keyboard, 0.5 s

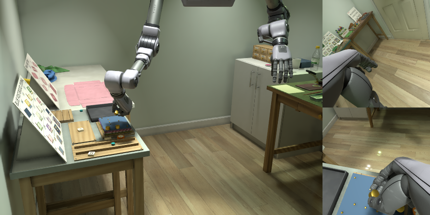R -208 508 1375, -52 74 42, 85 45 27, 13, tips 15 33 124, 22 60 126, 5 61 125, -12 42 56, -28 40 51. L 500 329 1331, 0 100 0, 17 0 98, 96, tips 15 12 123, 26 -105 124, 5 -106 125, -16 -106 122, -40 -102 103. Base. Camera 595, 0 33 94, 100 0 0

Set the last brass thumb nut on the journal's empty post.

R> d34 f8 s28 k4 q28 l23 x13
